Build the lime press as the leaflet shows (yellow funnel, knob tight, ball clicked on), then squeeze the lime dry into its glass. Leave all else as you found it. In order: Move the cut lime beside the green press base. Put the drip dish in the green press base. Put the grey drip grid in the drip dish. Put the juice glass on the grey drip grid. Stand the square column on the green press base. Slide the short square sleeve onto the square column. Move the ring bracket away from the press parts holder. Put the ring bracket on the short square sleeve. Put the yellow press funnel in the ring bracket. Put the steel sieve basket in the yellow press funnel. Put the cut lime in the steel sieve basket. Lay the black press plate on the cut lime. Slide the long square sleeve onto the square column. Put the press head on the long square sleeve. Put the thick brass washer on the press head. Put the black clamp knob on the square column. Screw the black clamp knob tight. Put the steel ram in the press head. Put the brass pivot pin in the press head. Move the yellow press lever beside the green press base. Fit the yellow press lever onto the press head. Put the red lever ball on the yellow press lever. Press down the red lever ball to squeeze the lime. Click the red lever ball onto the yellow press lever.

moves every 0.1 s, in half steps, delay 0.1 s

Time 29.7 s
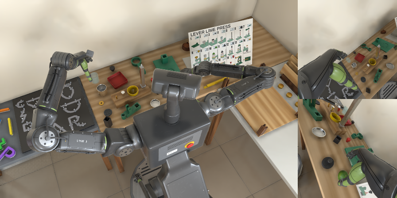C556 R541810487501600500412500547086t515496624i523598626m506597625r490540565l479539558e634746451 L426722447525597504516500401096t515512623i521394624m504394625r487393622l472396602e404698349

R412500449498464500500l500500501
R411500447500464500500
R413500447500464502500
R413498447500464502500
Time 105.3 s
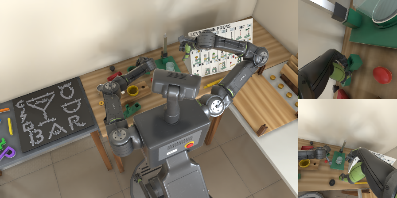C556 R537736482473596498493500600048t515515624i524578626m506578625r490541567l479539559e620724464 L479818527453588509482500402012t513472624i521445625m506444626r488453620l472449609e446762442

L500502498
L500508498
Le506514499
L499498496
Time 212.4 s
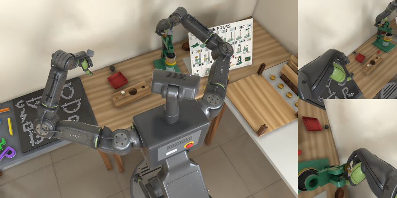C556 R515765545514598514410507543015t517522607i518561608m506544566r490542558l478541553e588740487 L426723448525597504516500401035t516479625i521428625m505428625r487428622l473425609e388733382

Rt499495500i500505500
Rt499494501i499512500m500500502r500500502l500500501
R501494498t499498500m500499505r500498503l500500503
R499478494t500502500i499507500m500500506r501497504l501498505
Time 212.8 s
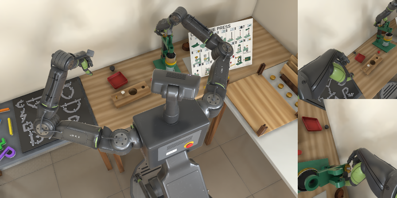C556 R515765545514598514410507543022t517518607i518567608m506544566r490542558l478541553e588740487 L426723448525597504516500401035t516479625i521428625m505428625r487428622l473425609e388733382

R496458491t500503499m500500505r500498504
R493442489m500500504r500500502
R491436490r500500502l500500502
R494448491r500500502
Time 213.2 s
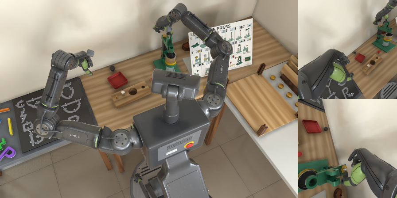C556 R514757544514598514410507543024t516520606i517573608m506543573r490539563l479539558e586737488 L426723448525597504516500401035t516479625i521428625m505428625r487428622l473425609e388733382

R496466493
R499482496
Rr500501501
hold
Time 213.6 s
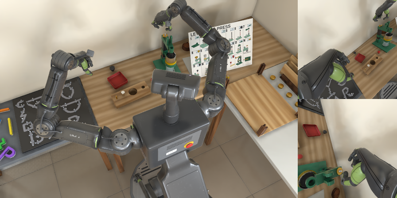C556 R513749542514598514410507543024t516520606i517574608m506543574r490539565l479539559e583733488 L426723448525597504516500401035t516479625i521428625m505428625r487428622l473425609e388733382

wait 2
R501498498
Rt501499504i499503505m500500504
Rt502491513i500513514m499504522
Rt500479517i502525516m498527543
Rt499472512i506525510m500552545
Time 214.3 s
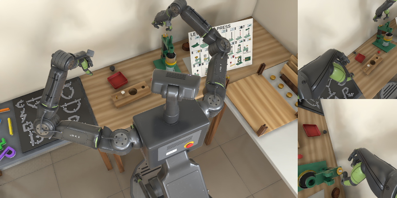C556 R513749542514598514410507543028t517518612i516579615m506543581r490540566l479539559e583733488 L426723448525597504516500401035t516479625i521428625m505428625r487428622l473425609e388733382

Rt500478504i506517502m501556527
Rt498488499i505507499m502536507
Rt498495499m501518500
hold
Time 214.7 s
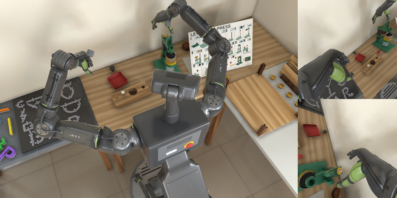C556 R513749542514598514410507543096t517490623i522605624m506600625r490540566l479539559e583733488 L426723448525597504516500401035t516479625i521428625m505428625r487428622l473425609e388733382

hold
R473514492504494501500t500516502i500485502m500488500
R443530485506490501500t500512502i500483502m500488500
R423540479508486500500t500514501i500486501m500489500
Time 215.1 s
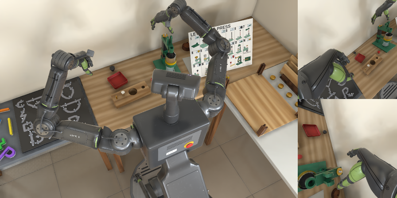C556 R511751542514598515409506542096t515491624i524602625m506604626r490540566l479539559e582734488 L426723448525597504516500401035t516479625i521428625m505428625r487428622l473425609e388733382

R415544479513484501500t500509500i500492500m500489500e465516508
R412548478513482501500t500508500i500497500m500490500
R414546477511482502500t500503500i500497500m500495500
R416548477511484502500t500502500m500497500
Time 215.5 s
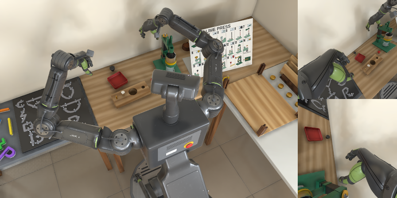C556 R492761538511596524405503531066t515507625i523586626m506588626r490540566l479539559e575738490 L426723448525597504516500401035t516479625i521428625m505428625r487428622l473425609e388733382

R419552480511484502500
R419556480510484500500
R422558482510484500500i500499500m500498500
R424558481511484502500m500500499e448524498
